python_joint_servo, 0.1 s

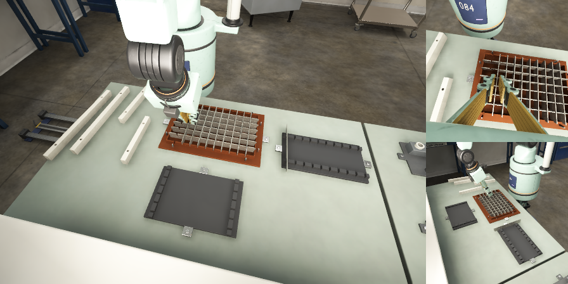R joints -15 42 133 12 30 3, 424 140 50, -43 0 -90, 0 100 0, 13. Torso joints 198. Camera 909 310 581, -60 -10 -79, -20 98 3
arm.servo_j([-0.255, 0.731, 2.318, 0.216, 0.530, 0.045])
arm.gripper.move(0.013)
torso.move(0.198)

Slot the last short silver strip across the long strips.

arm.servo_j([-0.255, 0.723, 2.318, 0.213, 0.538, 0.048])
